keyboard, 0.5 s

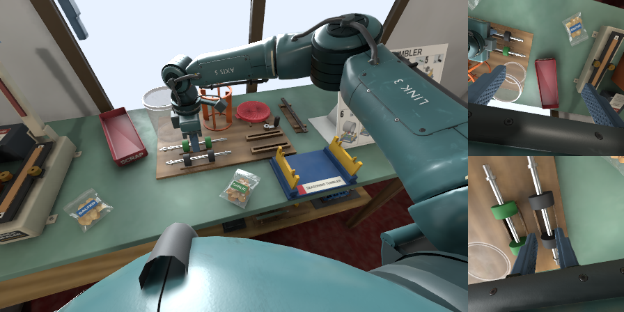R -114 387 396, 0 100 0, 22 0 -97, 26. L -298 84 323, 0 100 0, -97 0 -26, 110. Base. Head -15 48. Camera 478, 0 74 67, 100 0 0

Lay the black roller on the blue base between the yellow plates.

R> d2 f33 s1 q1 l1
